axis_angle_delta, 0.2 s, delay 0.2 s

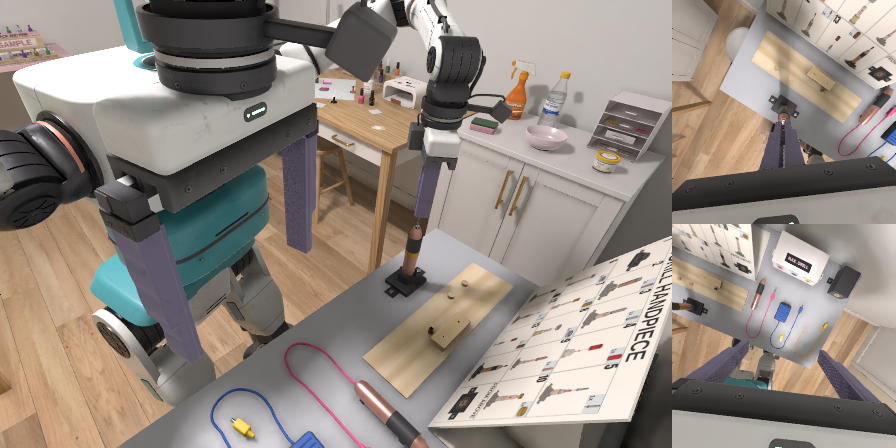R 388 -208 356, 0 0 -100, 0 -100 0, 128. L 410 209 196, 0 1 -100, 44 -90 -1, 4. Base. Camera 556 -362 588, -39 69 -61, 85 52 4

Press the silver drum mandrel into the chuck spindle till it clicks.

right position: 0.0 0.0 0.0
left position: 0.0 0.0 -0.3; gripper: 0.0
